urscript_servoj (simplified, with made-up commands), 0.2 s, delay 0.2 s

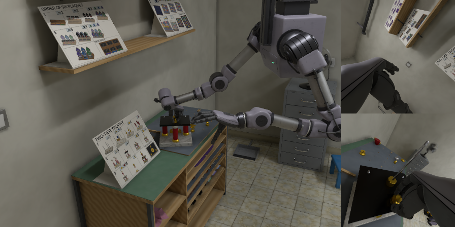R joints 37 2 37 -27 -97 130, 513 -391 185, 1 0 -100, -64 -77 0, 19, tips 15 30 124, 22 64 125, 5 62 125, -12 43 56, -28 40 51. L joints -30 12 136 0 -20 0, 421 286 427, 76 4 -65, -65 20 -74, 96, tips 15 12 123, 26 -105 124, 5 -106 125, -16 -106 122, -40 -102 103. Torso joints 681. Base. Camera 565 1410 975, -1 -92 -38, -100 3 -4
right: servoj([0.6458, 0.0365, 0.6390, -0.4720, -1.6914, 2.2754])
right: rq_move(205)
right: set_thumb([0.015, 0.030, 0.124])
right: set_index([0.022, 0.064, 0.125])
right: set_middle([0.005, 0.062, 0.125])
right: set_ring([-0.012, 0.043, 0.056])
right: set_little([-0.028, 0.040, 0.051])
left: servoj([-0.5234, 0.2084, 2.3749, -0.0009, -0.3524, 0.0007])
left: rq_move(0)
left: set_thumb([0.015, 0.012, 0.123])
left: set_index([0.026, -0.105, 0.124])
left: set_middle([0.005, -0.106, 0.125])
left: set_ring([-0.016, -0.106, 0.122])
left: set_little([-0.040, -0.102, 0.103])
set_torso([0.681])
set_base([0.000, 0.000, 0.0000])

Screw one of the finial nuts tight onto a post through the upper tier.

right: servoj([0.6440, 0.0376, 0.6413, -0.4705, -1.6956, 2.2729])
right: rq_move(194)
right: set_thumb([0.015, 0.027, 0.124])
right: set_index([0.022, 0.067, 0.125])
right: set_middle([0.005, 0.065, 0.125])
right: set_little([-0.028, 0.041, 0.051])
left: servoj([-0.5242, 0.2085, 2.3752, -0.0003, -0.3524, 0.0006])
